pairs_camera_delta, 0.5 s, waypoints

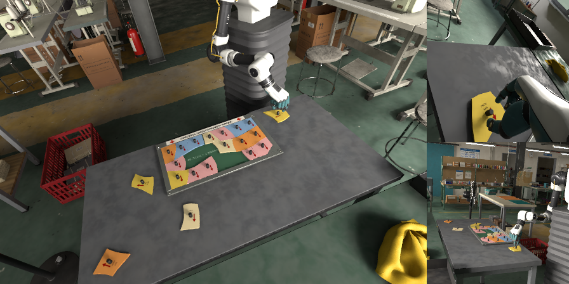R 315 -163 1058, 12 68 72, 82 34 -46, 19, tips 15 23 125, 15 71 125, 6 43 74, -10 40 66, -21 39 60. Base. Camera 737, -13 -68 -72

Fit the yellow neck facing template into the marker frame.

position x=+3 y=+12 z=+9 grip=-8 thumb thumb_x=+0 thumb_y=+6 thumb_z=+0 index index_x=+0 index_y=-5 index_z=+0 middle middle_x=+0 middle_y=+0 middle_z=-1 ring ring_x=+0 ring_y=+0 ring_z=+0 little little_x=+0 little_y=+0 little_z=+0 | base forward=+0 left=+0 turn_left=+0.0
